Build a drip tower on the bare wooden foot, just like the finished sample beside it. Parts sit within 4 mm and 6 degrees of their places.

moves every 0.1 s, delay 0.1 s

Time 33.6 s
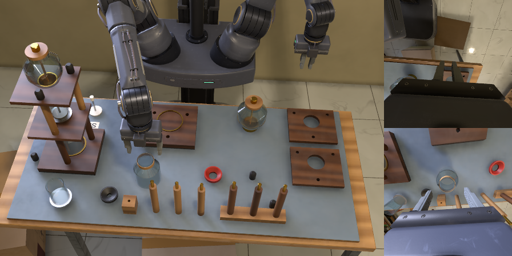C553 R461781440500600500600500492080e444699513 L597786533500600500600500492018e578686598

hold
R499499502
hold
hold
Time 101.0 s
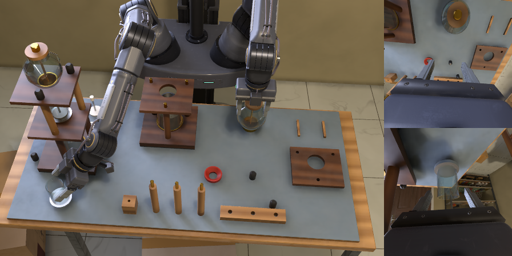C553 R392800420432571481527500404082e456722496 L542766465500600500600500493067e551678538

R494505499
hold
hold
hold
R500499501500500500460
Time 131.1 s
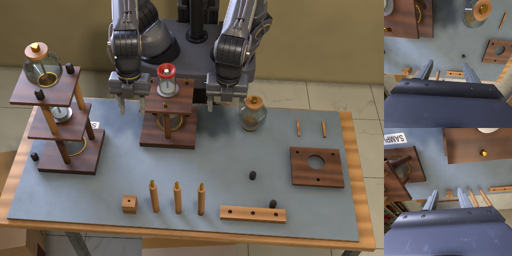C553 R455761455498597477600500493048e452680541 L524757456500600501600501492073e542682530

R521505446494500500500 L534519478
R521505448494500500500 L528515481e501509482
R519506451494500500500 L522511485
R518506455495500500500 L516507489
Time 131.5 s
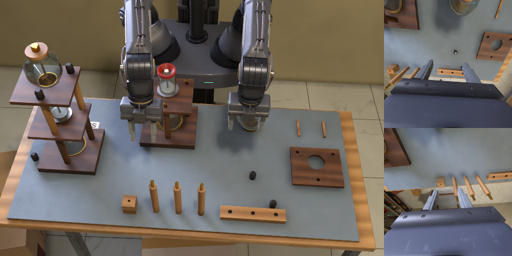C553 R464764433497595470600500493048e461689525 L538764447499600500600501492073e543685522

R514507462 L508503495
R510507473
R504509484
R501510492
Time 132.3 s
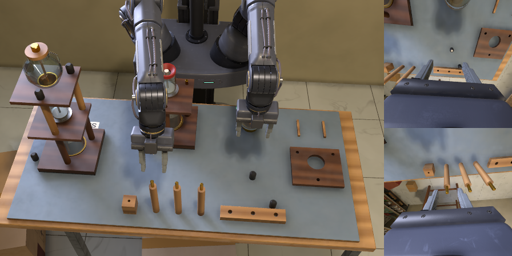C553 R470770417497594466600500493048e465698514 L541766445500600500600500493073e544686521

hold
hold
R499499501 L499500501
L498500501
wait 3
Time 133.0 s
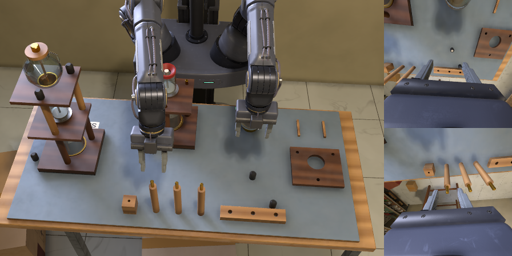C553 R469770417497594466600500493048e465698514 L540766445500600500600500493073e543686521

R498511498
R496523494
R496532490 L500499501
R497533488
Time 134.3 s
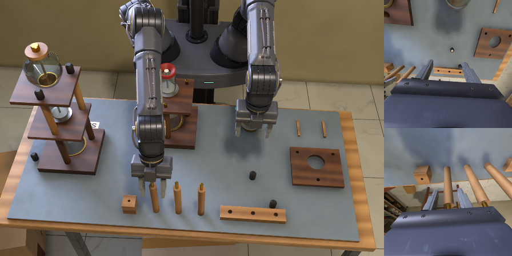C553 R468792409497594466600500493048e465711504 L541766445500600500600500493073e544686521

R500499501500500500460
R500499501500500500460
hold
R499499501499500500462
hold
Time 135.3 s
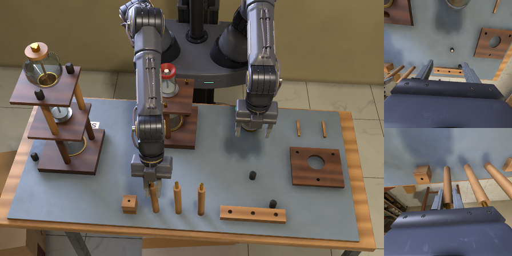C553 R468791409497594466600500493021e465710504 L541766445500600500600500493073e544686521

R502463512
R503457521
R503454529e502470528
R503453534
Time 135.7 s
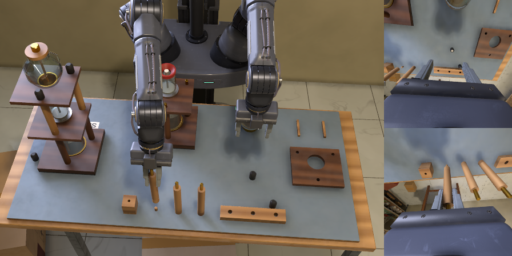C553 R469776415497594465600500493021e465699513 L541766445500600500600500493073e544686521

R503454536
R502456538
R501459539
R501461541
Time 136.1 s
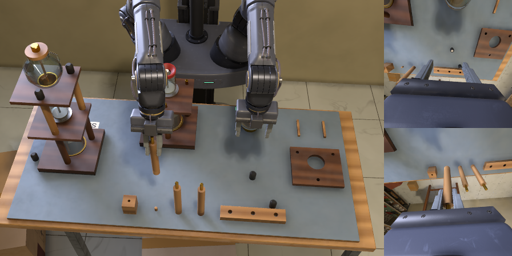C553 R470760428498594465600500493021e463689525 L541766445500600500600500493073e544686521

R502463544
R504466547
R505470550
R506477550
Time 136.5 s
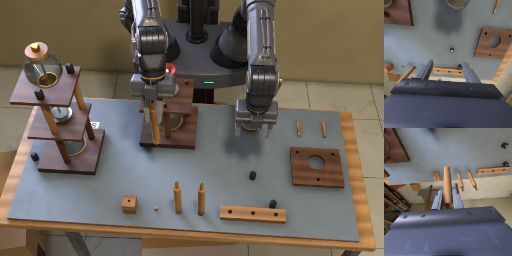C553 R471743448498594465600500493021e456678548 L541766445500600500600500493073e544686521

R507483549
R508488546
R509493541e484495529
R508498533
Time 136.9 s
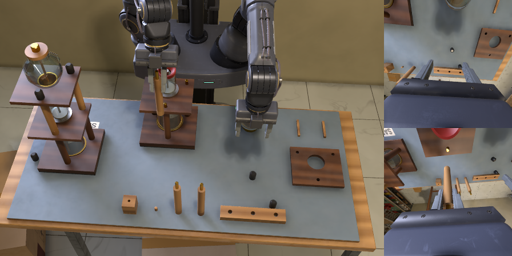C553 R473737467498594465600500493021e447674563 L541766445500600500600500493073e543686521

R506501525
R503504516
R502505508
R501505502
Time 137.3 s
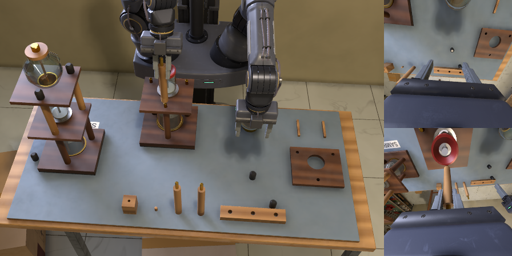C553 R475738476497594465600500493021e444674567 L541766445500600500600500493073e543686521

R501503501
R500501501
hold
hold
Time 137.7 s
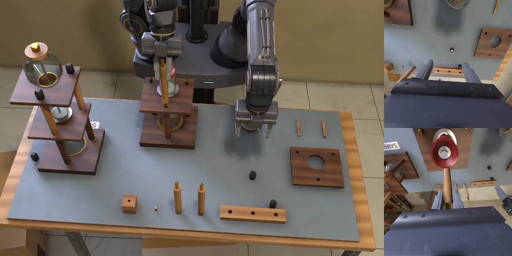C553 R476739476497594465600500493021e444674567 L541766445500600500600500493073e543686521

R499502502
R499505502
R499506502
R499504501
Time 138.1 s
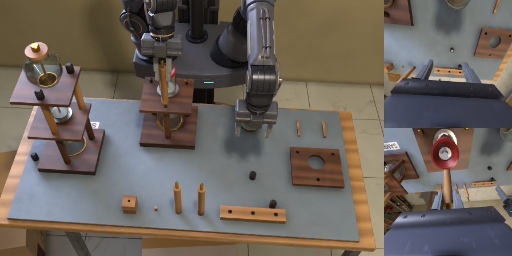C553 R475741476497594465600500493021e444674567 L541766445500600500600500493073e543686521

R500504501
R500504501
R500506502
R500510502
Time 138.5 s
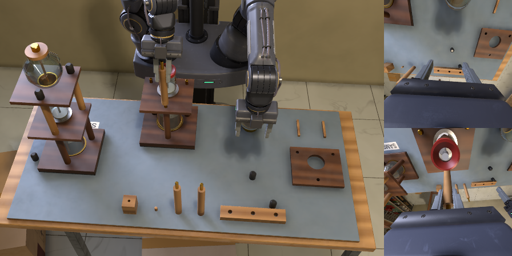C553 R475742476497594465600500493021e444674567 L541766445500600500600500493073e543686521

R500513502
R499516502
R498516502
R498514501
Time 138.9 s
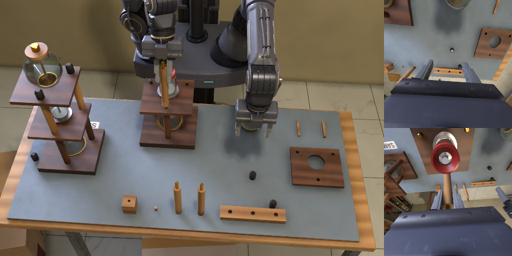C553 R476745476498593465600500493022e444674567 L541766445500600500600500493073e543686520

hold
hold
R499497502
R499489502
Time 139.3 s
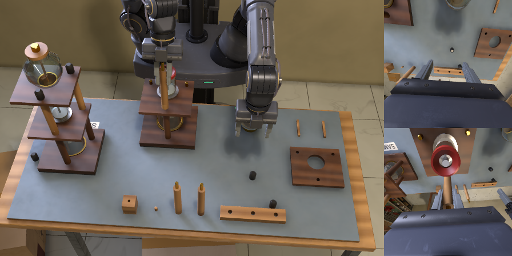C553 R475745476497594466600500493021e444674566 L541766445500600500600500493073e543687520

R500483500
R500483501500500500500
R500489502
hold
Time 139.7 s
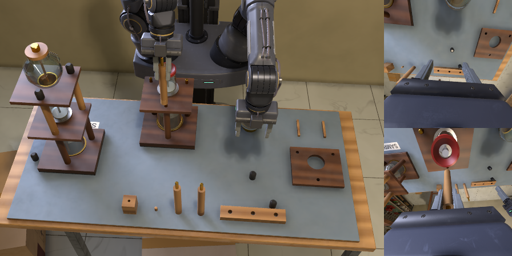C553 R475739476497594466600500493021e443674567 L541766445500600500600500493073e543686521

hold
hold
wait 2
R500493501501500500500
R500487501502500500500
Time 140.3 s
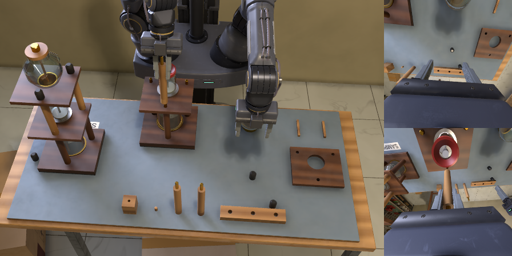C553 R475739476497594466600500493021e443674567 L541766445500600500600500493073e543686521

R501490501505500500500
R501499500506500499500
R501507500505500499500
R500510501503500500500
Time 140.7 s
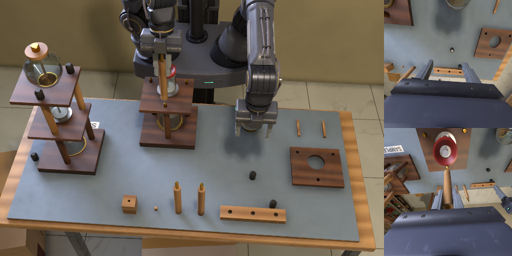C553 R476736476498596472600500493021e446674565 L541766445500600500600500493073e543686521

R500510502
R500508502
R500504501
hold
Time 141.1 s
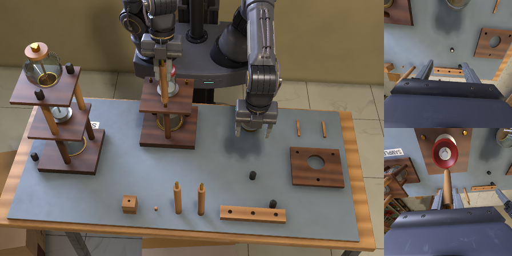C553 R476740476498597475600501493021e447674563 L541766445500600500600500493073e543686521

hold
hold
R499502501
R499505501
R500505502
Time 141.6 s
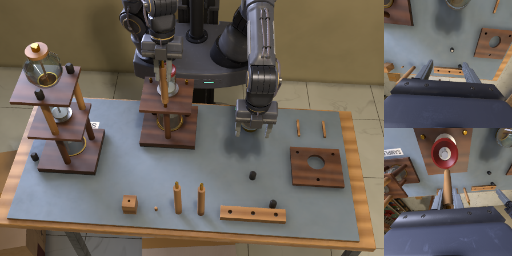C553 R476741476498597474600500493021e447674563 L541766445500600500600500493073e543686521

R500504502
R500504501
R500504501
R500506501
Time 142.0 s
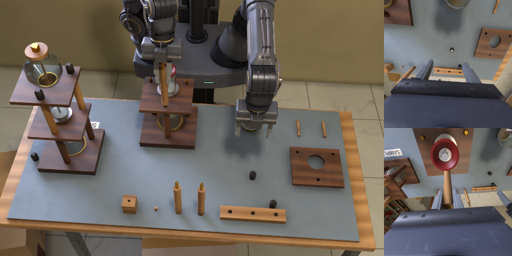C553 R476743476498597474600500493021e447674563 L541766445500600500600500493073e543686521

R500507501
R500508501
R500507501
hold
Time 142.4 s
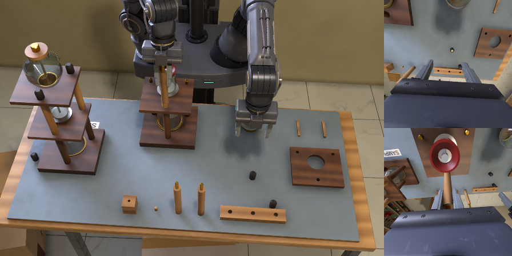C553 R476746476498597474600501493021e448674562 L541766445500600500600500493073e543686521

R500501501
hold
hold
R500500502500500500517 L500499501500500500475
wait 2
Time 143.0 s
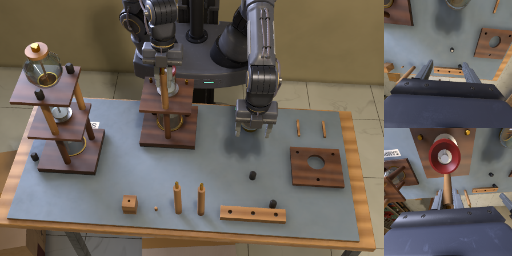C553 R476747476498597474600500493021e448674562 L541766445500600500600500493073e543686521

R500499501
hold
hold
R500492503 L492499498498500500500
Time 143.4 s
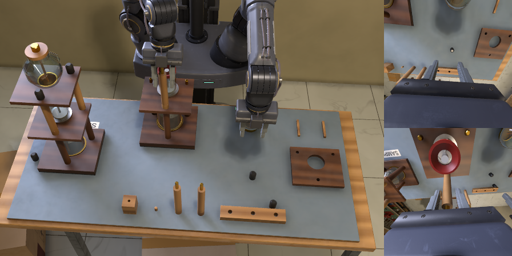C553 R476747476498597475600500493038e448674562 L541766445500600500600500493048e543686521

R500477507 L478498492496500500500
R500462511e492499511 L463496487494500500500
R500451514e491500512 L453495483493500500500
R495452516 L448493480491500501500
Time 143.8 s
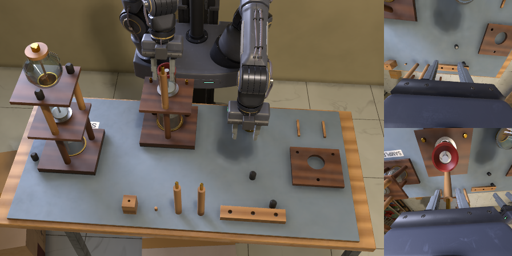C553 R476739478498597474600500493038e445674565 L533765442500600496600500493048e540687520

R483459517 L446492479490500501500
R467473518 L446492477490500501500
R455488518 L447495476491500501500
R447499518 L449499474491500501500
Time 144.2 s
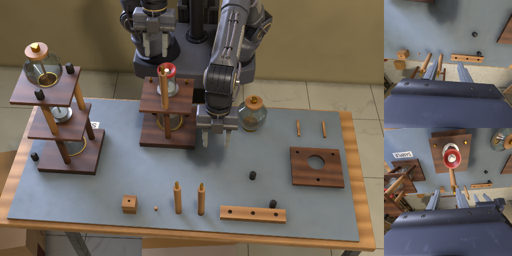C553 R467722486498597474600500493038e431676571 L508762431499598481600500493048e526693516

R446505518 L453503474490500501500
R446509519 L461507476491500501500
R447513519 L470510479492500501500
R450516519e452528515 L483513485494500501500
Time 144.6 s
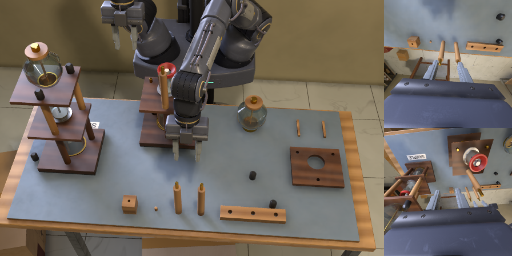C553 R444724492498597474600500493038e410684578 L490764420498595470600499493048e517702511

R450519520 L493514490
R452521520 L499511495
R453521520500501500500
R453522521e471532524
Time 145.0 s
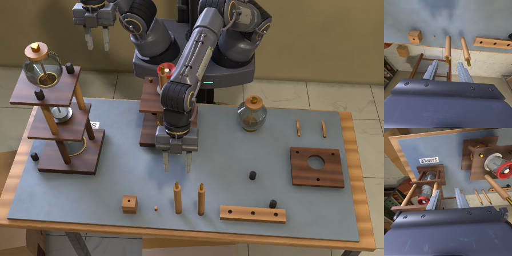C553 R426732499498597474600500493038e396694583 L486769416498594466600500493048e515705509

R453521521e475533523
R458519520e482529522
R464516518e488524520
R470513515e492519517 L502499501
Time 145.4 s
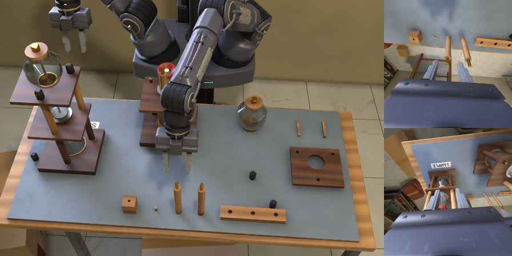C553 R404741508499597474600499492038e384710596 L486769416498594466600500493048e515704509

R476510512e495515513
R485506508e497509508
R494502505
hold
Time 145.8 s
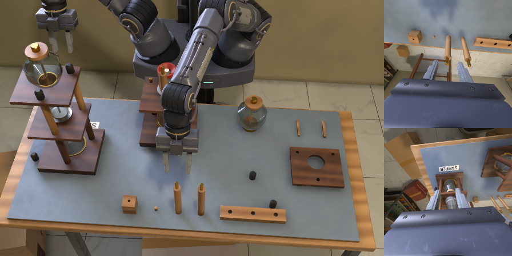C553 R395745511499597474600499492038e383714599 L487770416498594466600500493048e515705509

R501499501
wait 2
R502499501
R503499501 L502499501
hold
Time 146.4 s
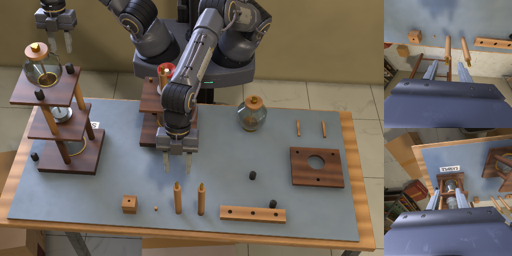C553 R395746512498597474600500492038e383714600 L487770416498594466600500493048e515704509

hold
hold
L501511497
L500523494
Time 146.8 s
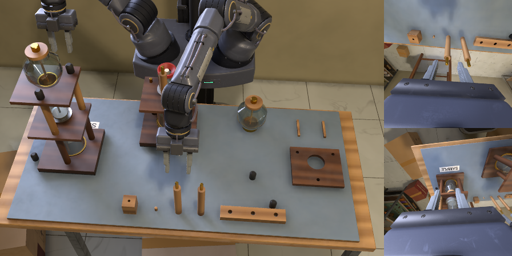C553 R395746512498597474600500492038e383714600 L487770416498594466600500493048e515704509

R501499500 L500533491
L500534489
L500532489
L500529490
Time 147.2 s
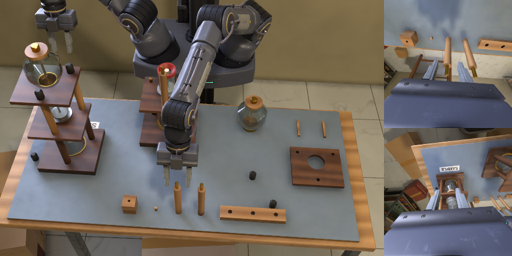C553 R395745512498597474600500492038e383714599 L486785411498594466600500493048e514713503

L500523492e495518491
L501517494e496514493
L501507497e498507497
L501502500
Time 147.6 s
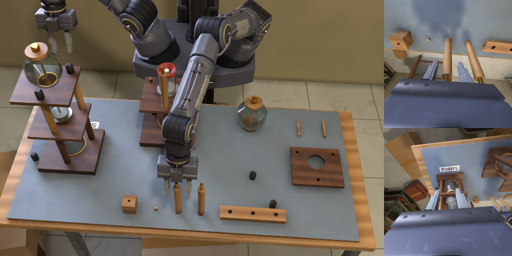C553 R395745512498597474600500492038e383714599 L486792408498594466600500493048e512718500

hold
hold
L501499501500501500460
L501499501500501500460
L501499501500500500460
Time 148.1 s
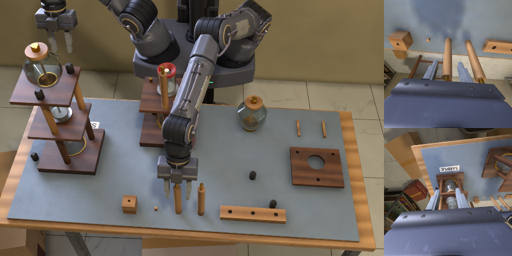C553 R395746512498597474600500492038e383714599 L486792408498594466600500492048e512718500

hold
L501499501500500500460
L501499501500500500472
hold
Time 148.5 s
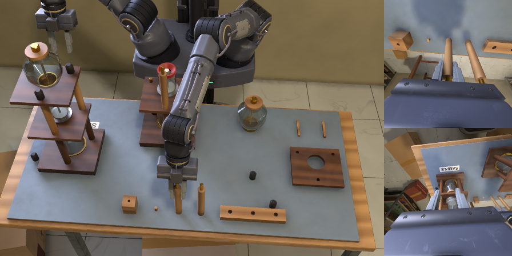C553 R395745512498597474600500492038e383714599 L486792408498594466600500493021e512718500

hold
L502498501
L502490501
L501479502
L496467508
L491461515
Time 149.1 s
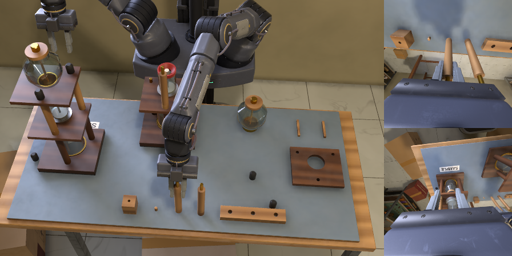C553 R395745512498597474600500492038e383714600 L486787409498594466600500493021e513715502

L484457522
L478456528
L474459531
L472461533
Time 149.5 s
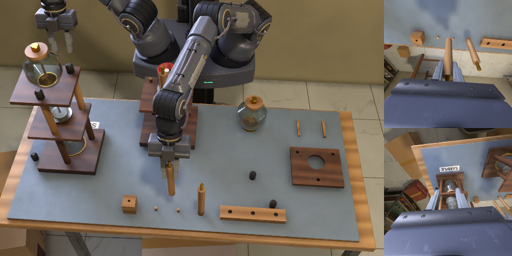C553 R395746512498597474600500492038e383714599 L478770418498594466600500492021e510706511

L472464533
L470465536
L471468538
L471470540
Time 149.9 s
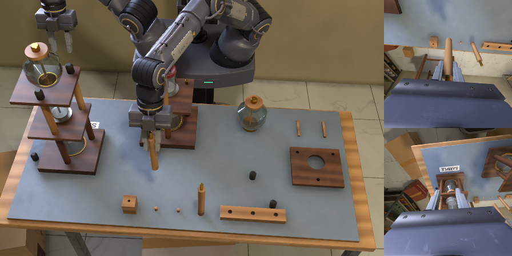C553 R395746512498597474600500492038e383714599 L466755432498594466600500493021e506700521

R502499501 L474473542
L476475546
L481479550e495485536
L486482553
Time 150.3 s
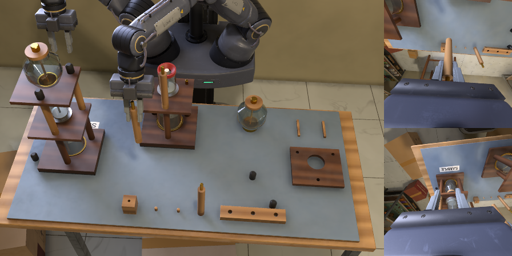C553 R395746512498597474600500492038e383714599 L455746447498594466600500493021e504696529

L493485555
L500487555
L507490556
L512492555
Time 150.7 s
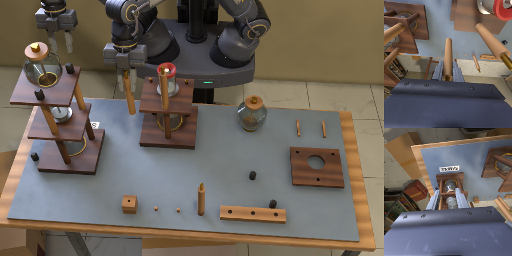C553 R395745512498597475600500492038e383714599 L451739472498594466600500493021e509686551

L516493552
L519495548
L520497540
L518498533
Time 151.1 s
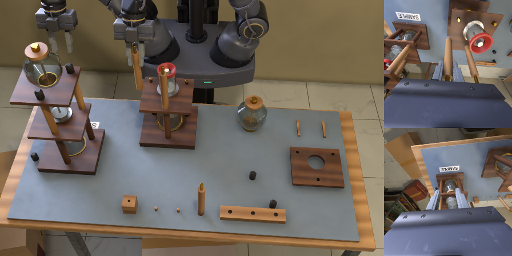C553 R395745512498597474600500492038e383714599 L458737492498594465600500492021e520679564

L515500526e518495518
L512502518
L507504510
L503505503
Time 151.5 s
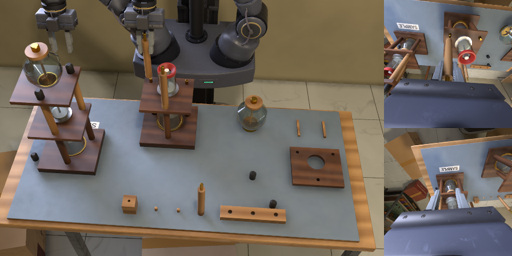C553 R395745512498597474600500492038e383714599 L463737502498594466600500493021e527677570

L501504500
L501502500
hold
L501500501
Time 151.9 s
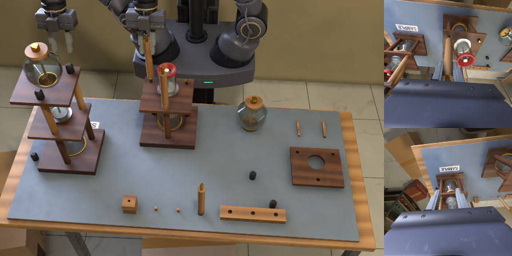C553 R395745512498597474600500492038e383714599 L463739502498594466600499493021e526677570

hold
hold
L501502500
L501505500
L501505501
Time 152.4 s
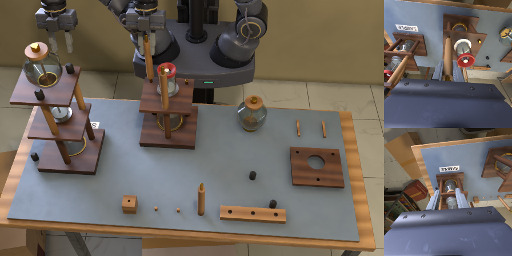C553 R395745512498597474600500492038e383714599 L463740502498594466600499493021e526677570

L501504501
L501504501
L501505500
L501506500
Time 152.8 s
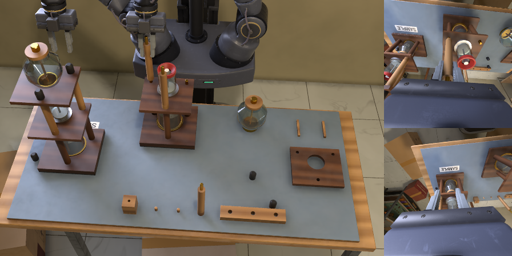C553 R395745512498597474600500492038e383714599 L463742502498594466600499492021e526677570

L501507500
L502507501
L502507501
L501504501
